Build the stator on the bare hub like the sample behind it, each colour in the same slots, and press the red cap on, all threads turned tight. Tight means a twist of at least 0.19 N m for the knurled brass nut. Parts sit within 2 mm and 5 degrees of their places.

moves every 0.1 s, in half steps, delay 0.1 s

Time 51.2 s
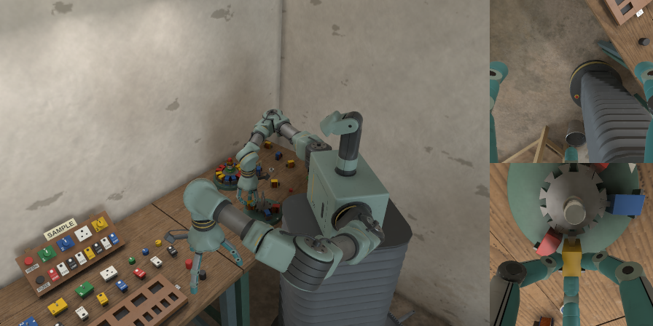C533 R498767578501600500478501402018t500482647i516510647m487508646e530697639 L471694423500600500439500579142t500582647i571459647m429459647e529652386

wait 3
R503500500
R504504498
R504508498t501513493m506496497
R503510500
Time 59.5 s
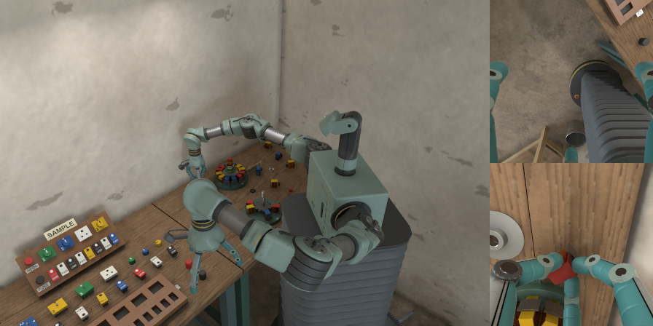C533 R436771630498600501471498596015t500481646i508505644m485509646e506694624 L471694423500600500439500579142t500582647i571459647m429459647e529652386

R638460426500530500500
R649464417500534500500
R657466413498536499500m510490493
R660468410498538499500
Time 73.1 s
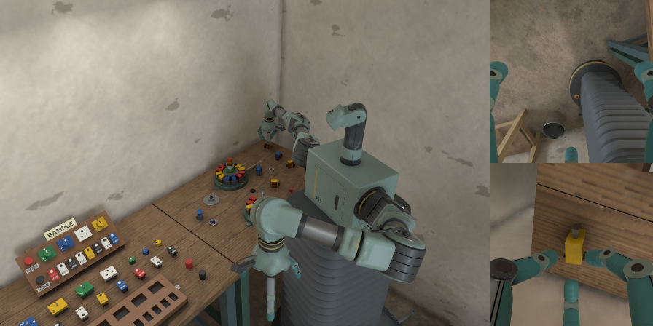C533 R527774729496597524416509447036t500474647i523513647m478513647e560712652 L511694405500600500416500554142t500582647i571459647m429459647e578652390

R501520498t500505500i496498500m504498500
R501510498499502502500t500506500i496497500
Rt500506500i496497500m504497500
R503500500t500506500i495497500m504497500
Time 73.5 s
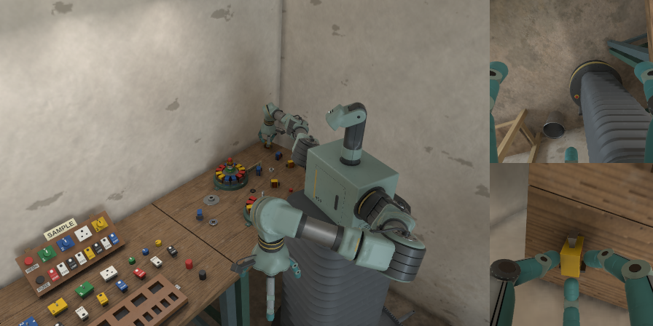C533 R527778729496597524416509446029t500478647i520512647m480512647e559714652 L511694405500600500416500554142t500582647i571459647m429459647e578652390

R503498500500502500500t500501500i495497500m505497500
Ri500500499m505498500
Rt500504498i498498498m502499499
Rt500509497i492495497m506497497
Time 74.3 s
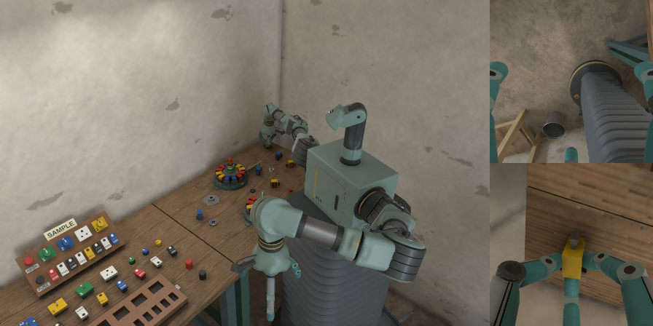C533 R527779730496597524415509448020t500482647i516511647m485509646e558714652 L511694405500600500416500554142t500582647i571459647m429459647e578652390

R501482496500498500500i490492495
R500466490498492499500
R494452468496474495500
R488446439494452491500i491491495m507496497
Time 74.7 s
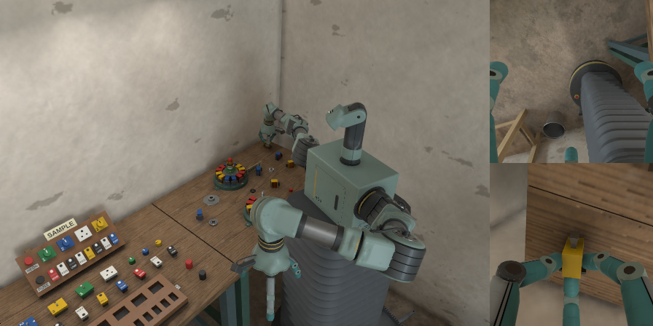C533 R526777729496597523416509447019t500482647i516511647m486508645e559714652 L511694405500600500416500554142t500582647i571459647m429459647e578652390

R479448407491428488500
R475456384488412486500t500511495i489490493m509495496e579472494
R470464370486400485500t500512495i487489493m510494495e572468491
R467470363485394486500t500512494i487488492e559470492
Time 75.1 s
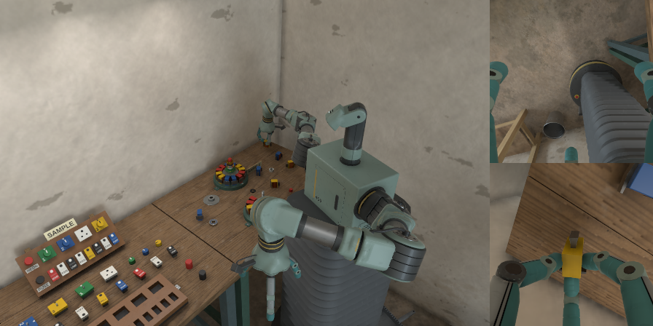C533 R524770718495598519436511424019t500482647i516511647m486508646e570709652 L511694405500600500416500554142t500582647i571459647m429459647e578652390

R469474362486392489500e546468495
R469476362486392492500e539468494
R469478362486390495500m509493495e531468496
R469478362487390498500e522470497
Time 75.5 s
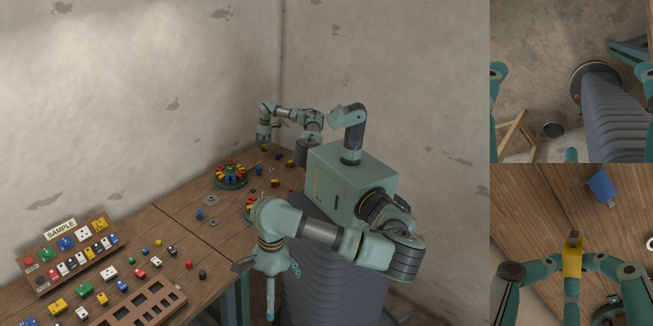C533 R518766697494599509487508401019t500483647i516510647m487508646e579704651 L511694405500600500416500554142t500582647i571459647m429459647e578652390

R469480362486390502500e517472498
R467480363486390505500e511478498
R467482363487392508500e506482499
R467482363488392509500e496486502
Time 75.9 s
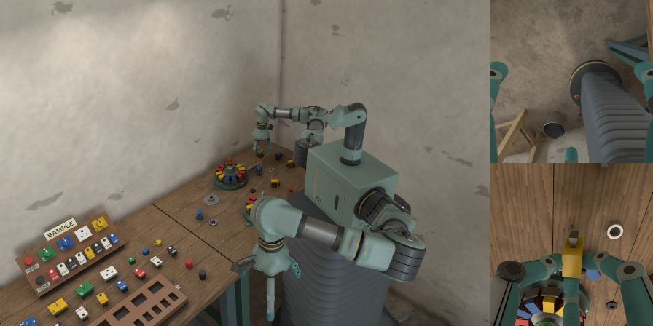C533 R513763676493600498544502410019t500483647i516510647m487508646e582700650 L511694405500600500416500554142t500582647i571459647m429459647e578652390

R468482366489394512500e493492502
R470484370490396513500
R471486381489406514500
R476488392491416516500
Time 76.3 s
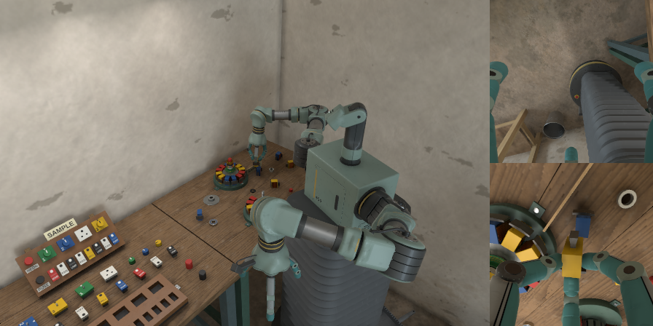C533 R508761655492599488585501448019t500483647i516510647m487508646e582698650 L511694405500600500416500554142t500582647i571459647m429459647e578652390

R480492410492430514500
R485494426493442512500i487487492
R490500447496458509500e488510503
R493504462497472508500
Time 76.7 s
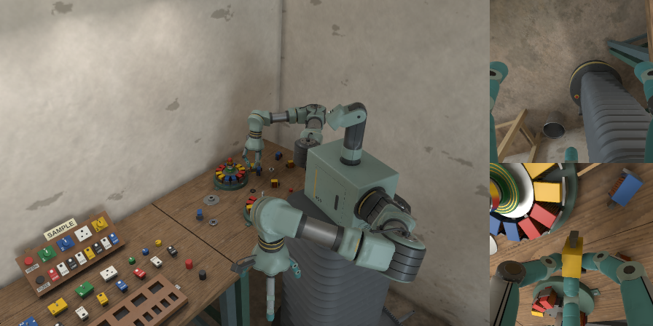C533 R504760640491598480599506486019t500483647i516510647m487508646e579698651 L511694405500600500416500554142t500582647i571459647m429459647e578651390

hold
R500502490498492503500
hold
Rt501512495m508494496
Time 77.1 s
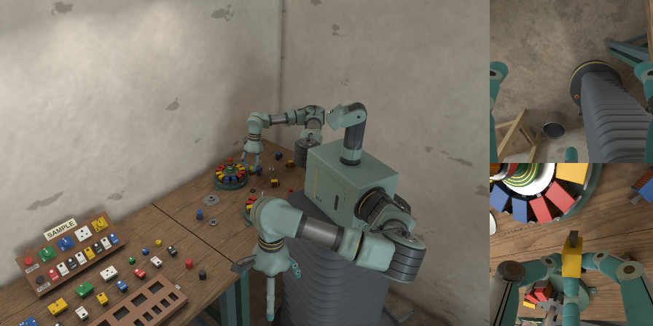C533 R503761635491597478600509498019t500482647i516510647m487508646e579699651 L511694405500600500416500554142t500582647i571459647m429459647e578652390

R503496500500500500500
hold
hold
B500501494
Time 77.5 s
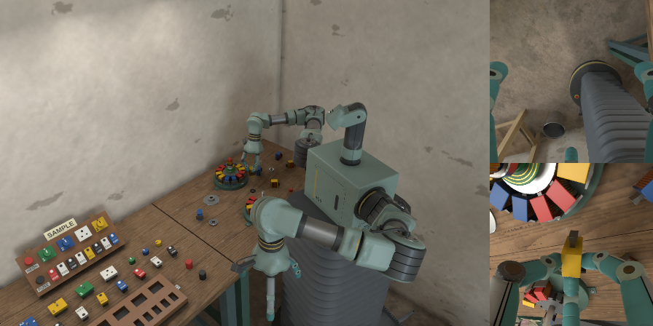C533 R503761635491597477600509499019t500482647i516510647m487507646e578699651 L511694405500600500416500554142t500582647i571459647m429459647e578652390

B499503483
B499505469
R504496498 B499506456
Rt501513494i487487491m507494496 B498508445
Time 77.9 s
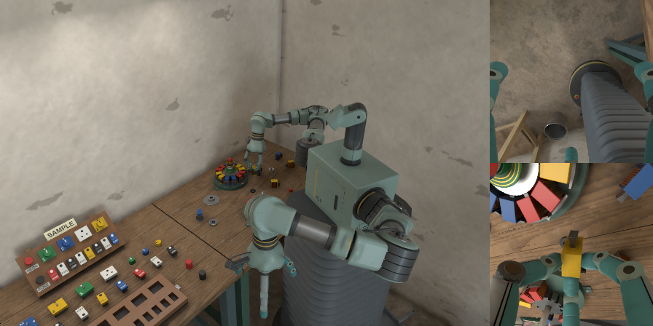C533 R508761638490597478599509495019t500482647i516510647m487507646e585699651 L506694408500600500418500557142t500582647i571459647m429459647e573652390

L503498500 B498510436
B498511428
B498511422
B497512419
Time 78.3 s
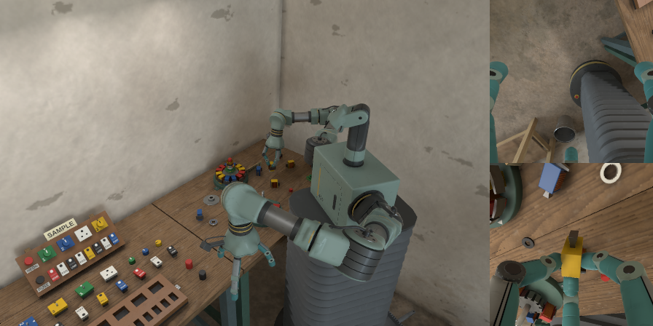C533 R532761647486597480597509478019t500482647i516510646m487507646e610699647 L491694421500600500429500571142t500582647i571459647m429459647e553652391

B497513418
Rt501513494i488487492m506495496 B498513418
B498512421
B498511427
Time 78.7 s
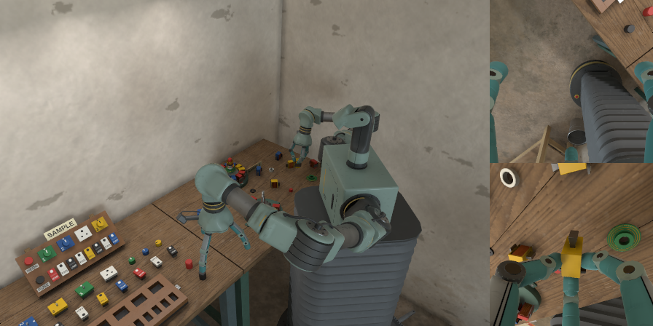C533 R566761653482597483589509456019t500482647i516510646m487507646e642699634 L474694442500600500447500585142t500582647i571459647m429459647e528652399

B498509435
B498508444
B498507454
B499505466
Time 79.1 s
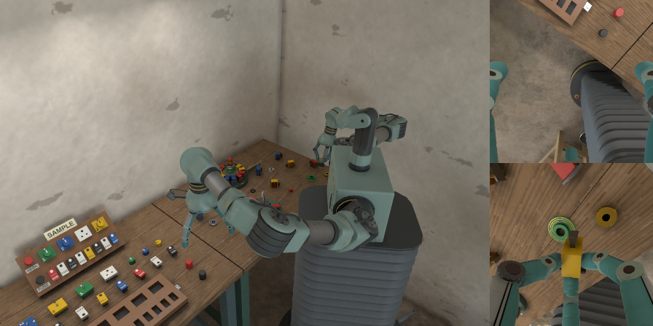C533 R594761652479597487579509440019t500482647i516510646m486507645e665699619 L464694462500600500464500593142t500582647i571459647m429459647e509651410

B500503479
Rt501513494m505495497
hold
hold
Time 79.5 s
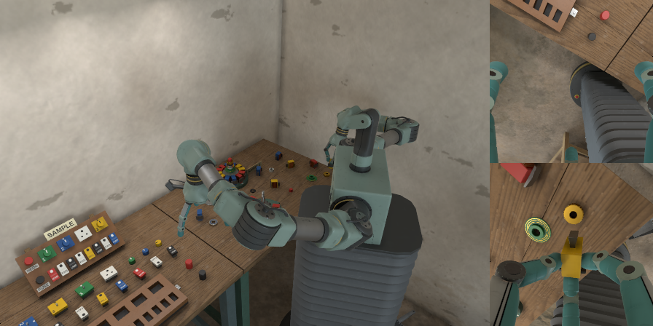C533 R605761650478597489575509434019t500482647i516510646m486507645e673699613 L461694469500600500471500596142t500582647i571459647m429459647e502651415

hold
hold
hold
hold
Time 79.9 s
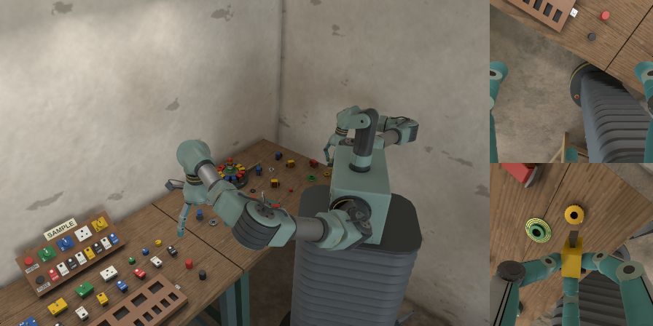C533 R604761650478597489575509435019t500482647i516510646m486507646e672699613 L461694469500600500471500596142t500582647i571459647m429459647e503652414

hold
R489496492503490500500
R474494481506476499500
R448492466512452497500
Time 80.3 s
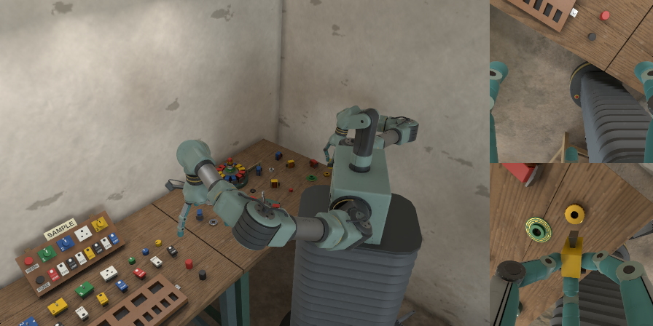C533 R604761650479597489576509436019t500482647i516510646m486507646e672699613 L461694469500600500471500596142t500582647i571459647m429459647e503652414

R424490451516430495500e456478555
R399490437518410493500e434476578
R384490428519396492500e408474596
R374490421516388492500e385476607
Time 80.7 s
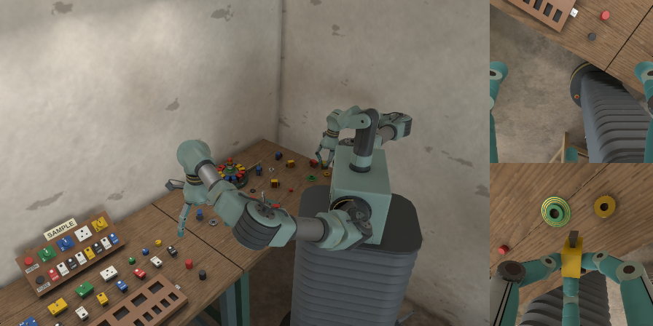C533 R592760643485598490594511468019t500482647i516510646m486507646e667696620 L461694469500600500471500596142t500582647i571459647m429459647e503652414

R372490417514386491500e363480613
R372492414512384491500e339488609
R373492413508386489500
R373492410506386489500
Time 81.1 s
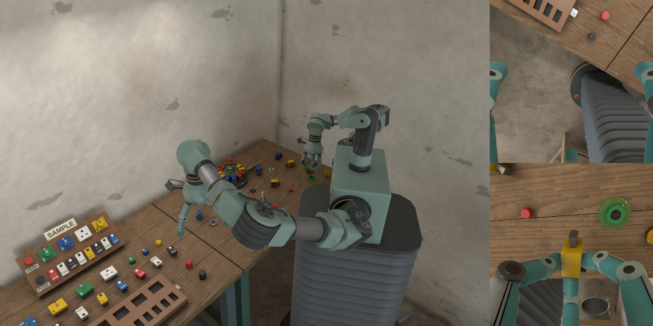C533 R573759631496600492596506528019t500482647i516510646m486507646e648693636 L461694469500600500471500596142t500582647i571459647m429459647e503651414

R374492408501386488500
R375492407498386489500t501513494m504495498
R376492405494386488500
R379494405492386487500
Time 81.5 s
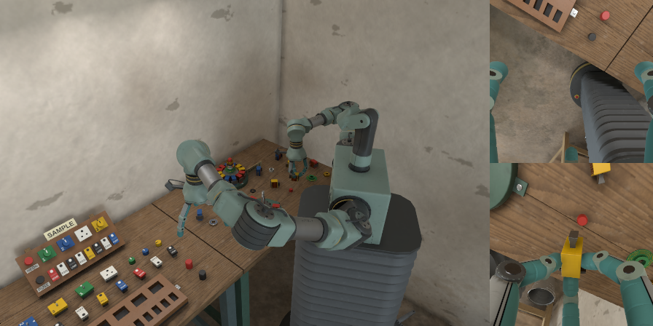C533 R554759617507600494563500578019t500482647i516510646m486507646e617694649 L461694469500600500471500596142t500582647i571459647m429459647e503651414

R383494405490388487500e280516493
R391496411490396487500e297502478
R404498418487406488500e322496467
R421504431488422489500
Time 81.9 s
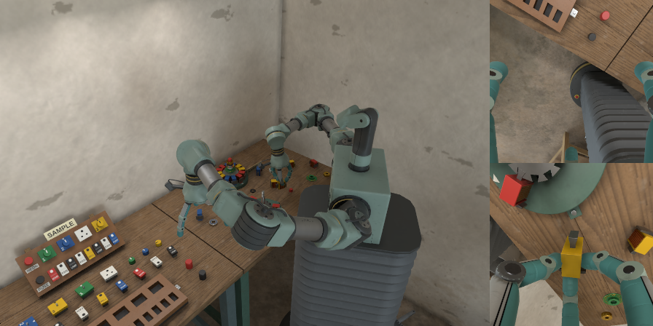C533 R536759604517598496510502600019t500482647i516510646m486507646e584697650 L461694469500600500471500596142t500582647i571459647m429459647e503651414

R436506445489436492500
R456512462492454494500
R474516475494470498500
R490514487
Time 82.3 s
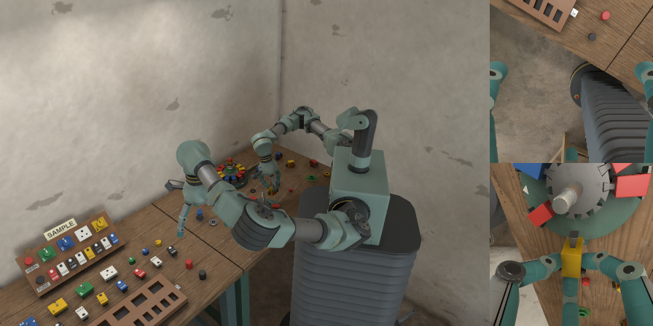C533 R526760595523597498476508597019t500482647i516510646m486507646e565697645 L461694469500600500471500596142t500582647i571459647m429459647e503652414

R498508493
hold
R501498498500500500500
hold
Rt501513494m505497497
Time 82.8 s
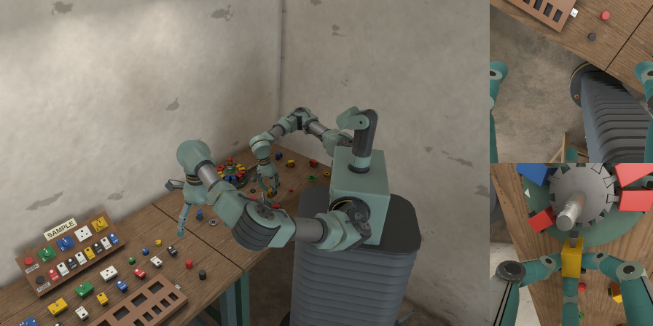C533 R525762594524597498472509596019t500482647i516510646m486507646e562697644 L461694469500600500471500596142t500582647i571459647m429459647e503652414

hold
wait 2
R502498501
hold
hold
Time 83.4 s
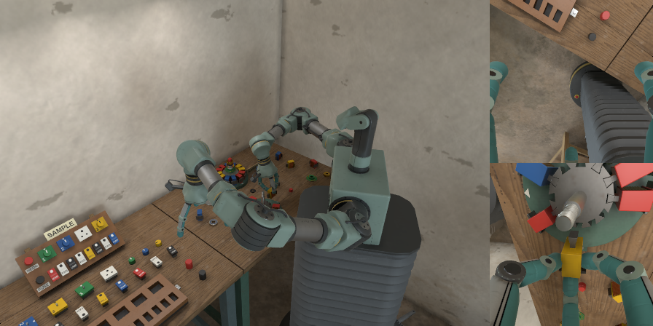C533 R525762594524597498472509596019t500482647i516510646m486507646e562697644 L461694469500600500471500596142t500582647i571459647m429459647e503652414

hold
R504502501501498506500
R508508503500498513500
R508518503
R506526502
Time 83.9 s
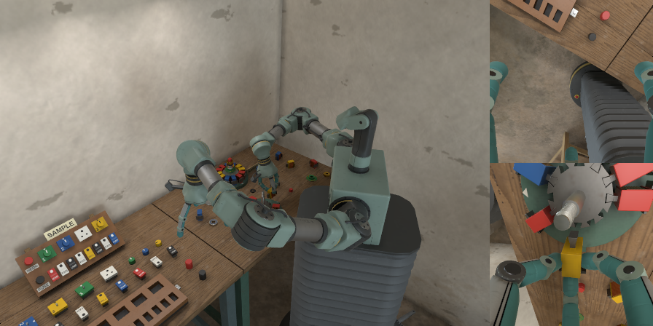C533 R525763595522598498471508595019t500482647i516510646m486507646e563698644 L461694469500600500471500596142t500582647i571459647m429459647e503652414

R504526501
R503522500
hold
hold
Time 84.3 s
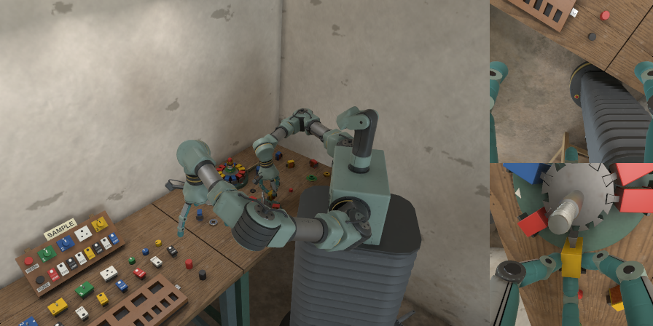C533 R526767595518598498471507595019t500482647i516510646m486507646e565700645 L461694469500600500471500596142t500582647i571459647m429459647e503652414

hold
hold
R501498498
R501500498500498500500
R501504498
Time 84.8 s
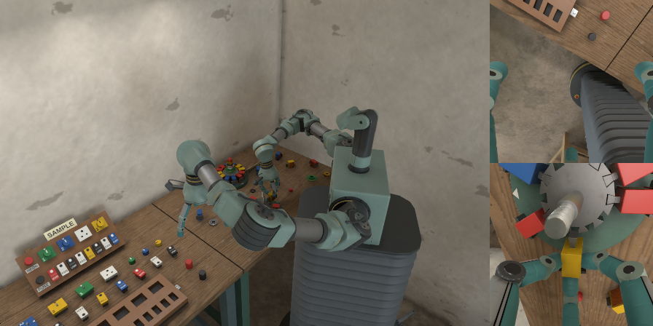C533 R526768595518598498471507595019t500482647i516510646m486507646e565700645 L461694469500600500471500596142t500582647i571459647m429459647e503652414

R501508498
R501510498t501514494m505497498
R501510498
R501510498
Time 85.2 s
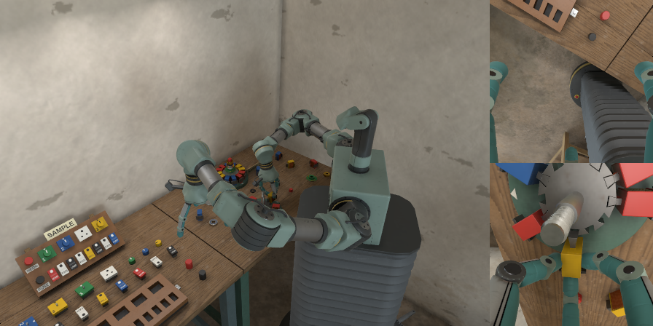C533 R526769595519598498470507595019t500482647i516510646m486507646e565701645 L461694469500600500471500596142t500582647i571459647m429459647e503652414

R501510498
R501510498
R501510498
R501510498
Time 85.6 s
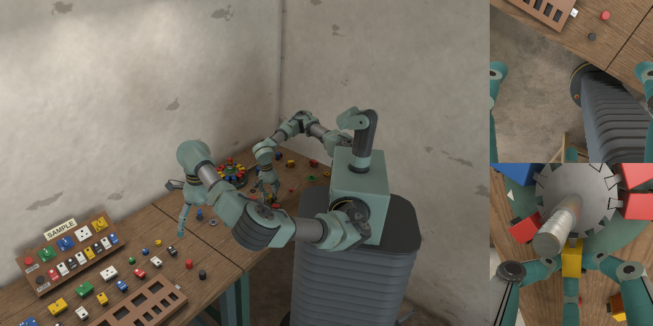C533 R526771595519598498470507595019t500482647i516510646m486507646e564702645 L461694469500600500471500596142t500582647i571459647m429459647e503652414

R501510498
R501510498
hold
hold
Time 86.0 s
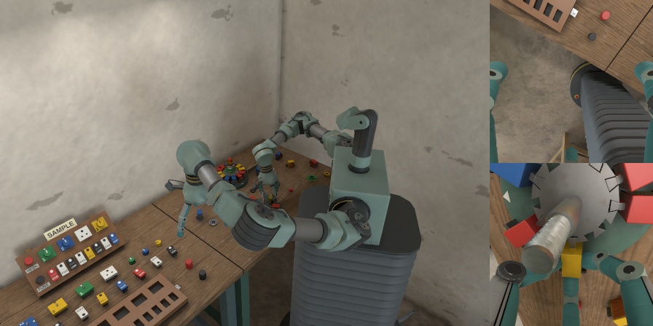C533 R525773595519598498470507595019t500482647i516510646m486507646e564703645 L461694469500600500471500596142t500582647i571459647m429459647e503652414

R503500500
hold
hold
hold
Rt501510495i490491494m503497498
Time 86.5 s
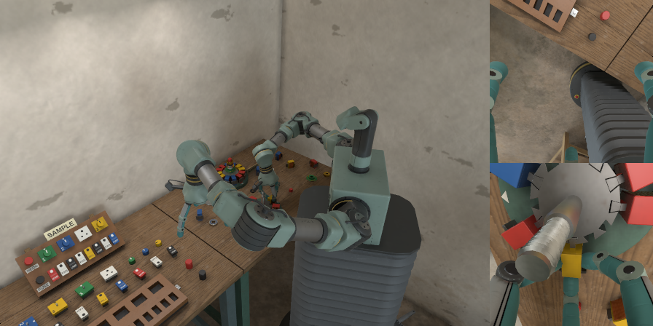C533 R525774595519598498470507595019t500482647i516510646m486507646e564703645 L461694469500600500471500596142t500582647i571459647m429459647e503652414

R501494498t500504498i497496498m501499499
R501492498t500499500i501500500m499500500
R501486498
R503472500t500499500i501501500m498501500
R505454506t500497500i502501500m497502500
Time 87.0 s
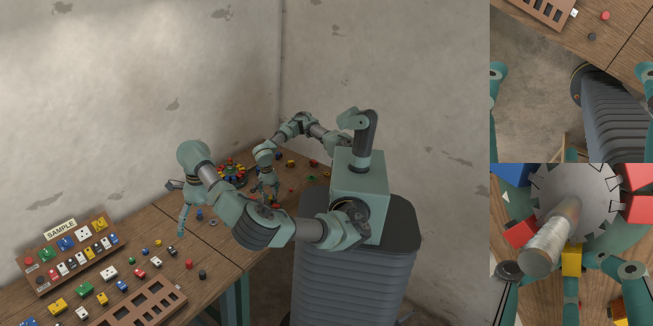C533 R525773595519598498470507595022t500480647i518511647m485508646e564703645 L461694469500600500471500596142t500582647i571459647m429459647e503652414

R515438536502506504500t500492499i507503499m493505500
R531430573504512505500i505502500m493505501
R549444619504522508500t500496500
R563462649506528509500t500499500
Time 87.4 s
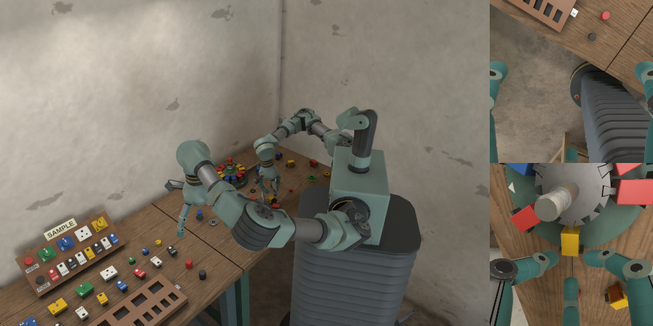C533 R527766599517598499472506596035t500474647i523513646m480512646e569699647 L461694469500600500471500596142t500582647i571459647m429459647e503652414

R570484670504532511500
R574496678504532511500
R575504681504532511500
R575510681506532512500
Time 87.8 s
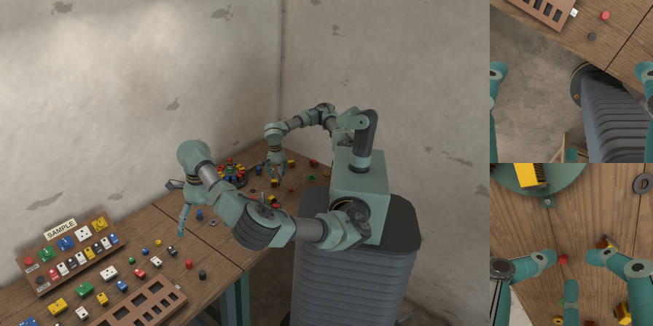C533 R536762623512599498487503599038t500473647i523513647m477513647e594696651 L461694469500600500471500596142t500582647i571459647m429459647e503652414

R573512679507534510500
R574514675506532509500
R569514664506530509500
R564516648503528510500
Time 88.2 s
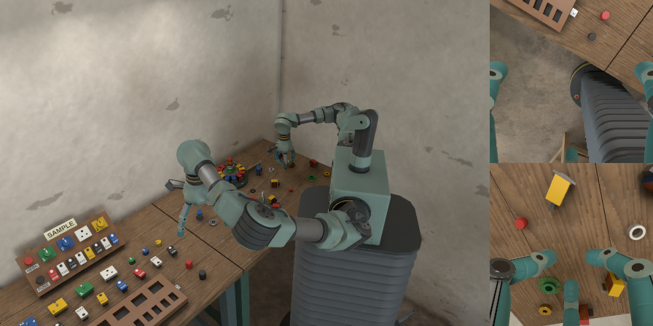C533 R546764651506600499504501600038t500473647i523513647m477513647e613696650 L461694469500600500471500596142t500582647i571459647m429459647e503652414

R552516624504524508500
R543516600502520507500
R530518570
R519518544502508504500
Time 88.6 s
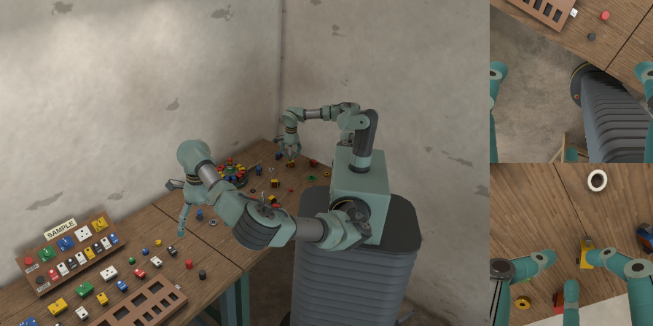C533 R555767672501600499517501598038t500473647i523513647m477513647e620695649 L461694469500600500471500596142t500582647i571459647m429459647e503652414

R510514523
hold
hold
hold
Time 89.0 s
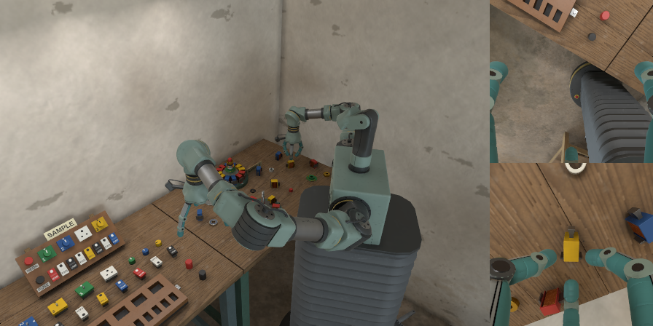C533 R557770678500600500521500598038t500473647i523513647m477513647e620695649 L461694469500600500471500596142t500582647i571459647m429459647e503652414

hold
hold
hold
R501496496
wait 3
R501506498t500503500i498499500m502499500
R501518498t500504499i495497498m505497498
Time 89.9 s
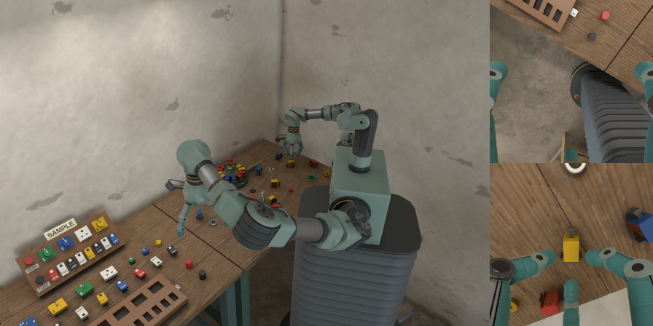C533 R557770678500600500521500598037t500473647i523513647m477513647e620695649 L461694469500600500471500596142t500582647i571459647m429459647e503652414

R501534498500498500500t500502500i498499500m501499500
R502542497
R502538497
R502530497t500504500i497498500m503498500
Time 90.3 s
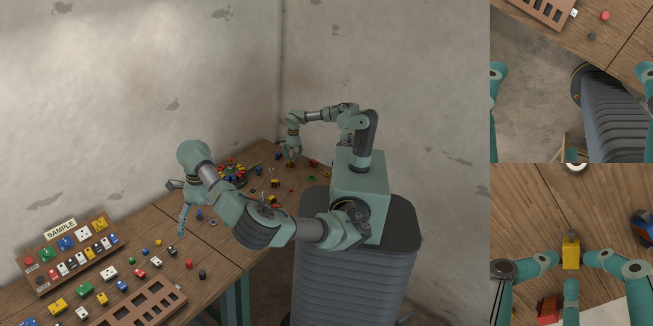C533 R557775678500600500520500598032t500475646i521512647m479512647e619696649 L461694469500600500471500596142t500582647i571459647m429459647e503652414

R501516498500502500500t500505500i495498500m504498500
Rt500505500i495498500m505498500
Rt500505500i495497500m504498500
Rt500499500i500499500m504498500
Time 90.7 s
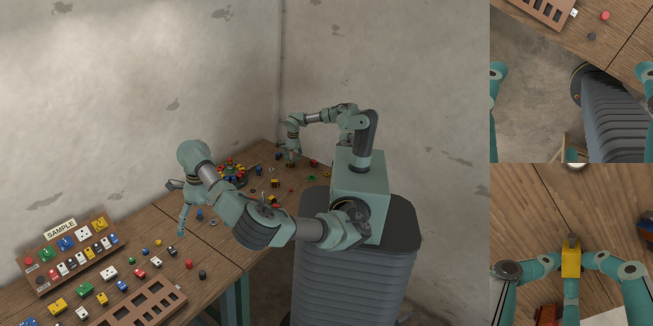C533 R557778678500600500521500598024t500480647i517511647m483510647e618696649 L461694469500600500471500596142t500582647i571459647m429459647e503652414

Rt500502499i497497498m503498498
Rt500507497i491494495m508495496
Rt500512495i486492493m511493494
Rt500512495i486492493m512493494
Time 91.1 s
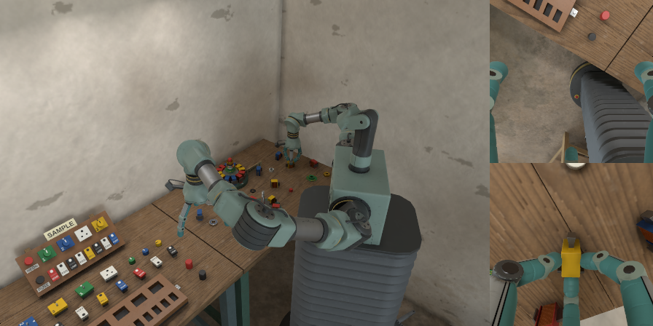C533 R557778678500600499521501598021t500481647i516510646m485509646e618696649 L461694469500600500471500596142t500582647i571459647m429459647e503652414

hold
R502496497502502501500i489490493
Rm510494494
hold
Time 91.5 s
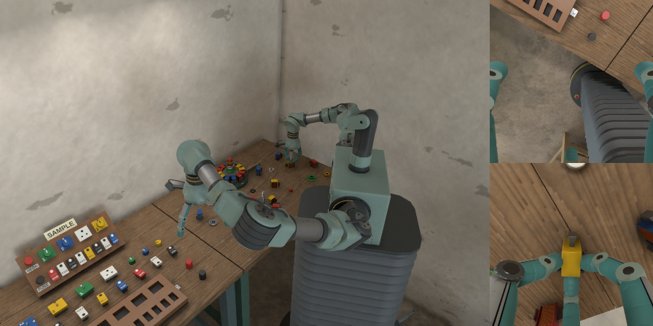C533 R557778678500600500521500598018t500482646i514510646m487508646e618696649 L461694469500600500471500596142t500582647i571459647m429459647e503652414

hold
R501480496i489489493m509495495
R498464489
R488448459
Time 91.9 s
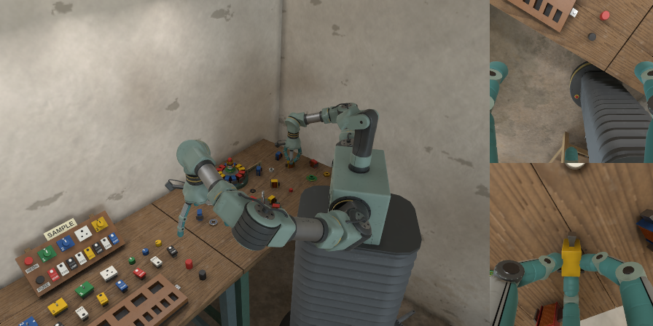C533 R557777678500600500522500598018t500481646i515510646m487507645e618696649 L461694469500600500471500596142t500582647i571459647m429459647e503652414

R479440424
R467442383
R458446356
R452456337t500511495i490488493m508495496
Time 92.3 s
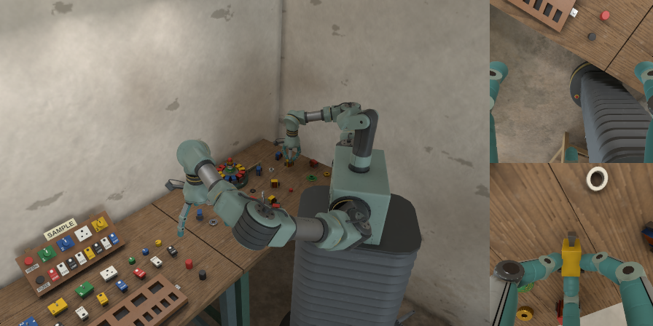C533 R554769667499600500522500598018t500481646i515510646m487507645e621695649 L461694469500600500471500596142t500582647i571459647m429459647e503652414

R451462328
R451468326
R449470324498500499500e419504515
R449472324e396502515 Le495498504
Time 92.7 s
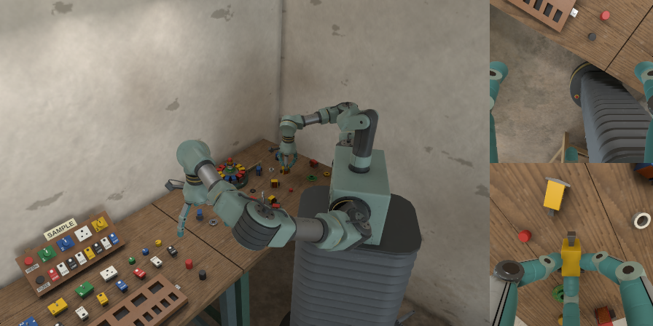C533 R546764641500600501522499598018t500481646i515509646m487507645e617695649 L461694469500600500471500596142t500582647i571459647m429459647e503652414

R449472324e375498514
R452474327
R455476334500502500500
R459482347
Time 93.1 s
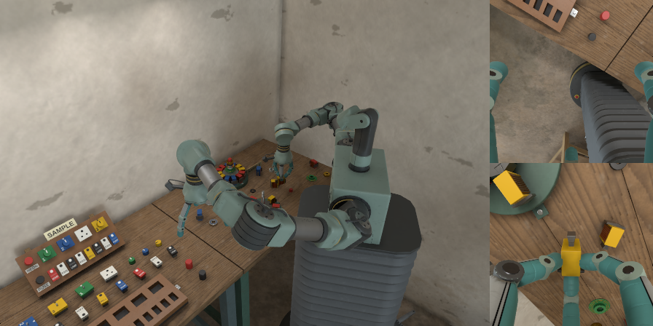C533 R538760615500600500522500598018t500481646i515509646m487507645e600695651 L461694469500600500471500596142t500582647i571459647m429459647e503651414

R463486362i490488493m507496497
R469494384
R475500406
R483508435
